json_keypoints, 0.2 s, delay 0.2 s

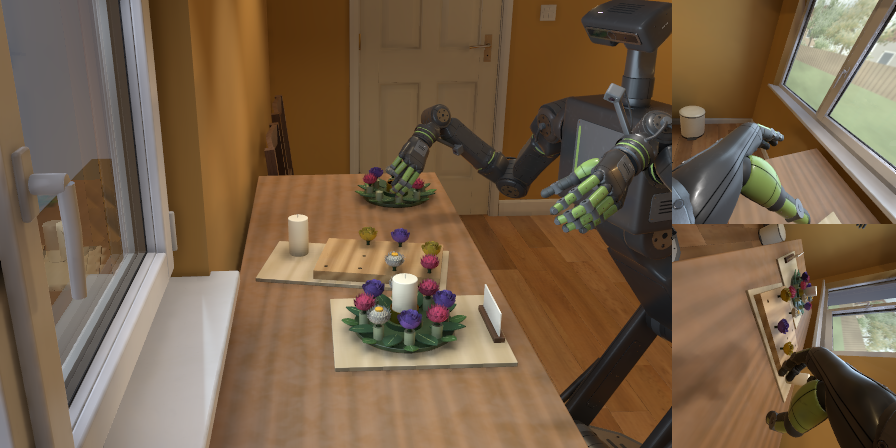R 374 -454 965, 58 -23 -78, 35 94 -2, 52, tips 15 13 125, 24 80 125, 6 80 125, -10 40 66, -21 39 60. L 440 330 1188, 78 -34 -53, -43 -90 -6, 96, tips 15 12 123, 21 -106 124, 4 -106 125, -13 -107 122, -28 -104 102. Base. Camera 1128 1278 1585, -30 -88 -36, -95 32 -1
{"right": {"points": [304.3, -426.1, 1058.3, 361.5, -487.7, 965.3, 386.6, -420.1, 964.0], "thumb": [15.0, 12.8, 124.6], "index": [23.9, 79.9, 125.3], "middle": [6.1, 80.1, 125.3], "ring": [-9.6, 40.2, 65.7], "little": [-21.3, 38.9, 59.8]}, "left": {"points": [347.2, 370.1, 1252.6, 415.3, 277.7, 1184.8, 465.5, 382.0, 1192.2], "thumb": [15.0, 12.0, 123.1], "index": [21.1, -105.6, 124.2], "middle": [4.0, -106.2, 125.3], "ring": [-12.6, -106.9, 121.5], "little": [-28.2, -104.4, 102.2]}, "base": [0.0, 0.0, 0.000]}

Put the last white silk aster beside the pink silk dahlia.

{"right": {"points": [340.6, -342.9, 1058.0, 404.7, -396.7, 964.6, 421.6, -326.2, 963.8], "thumb": [15.1, 12.4, 124.6], "index": [23.9, 80.0, 125.3], "middle": [6.0, 80.8, 125.3], "ring": [-9.6, 40.2, 65.2], "little": [-20.9, 39.3, 59.1]}, "left": {"points": [347.4, 370.3, 1252.4, 415.5, 277.9, 1184.6, 465.7, 382.2, 1192.1]}}
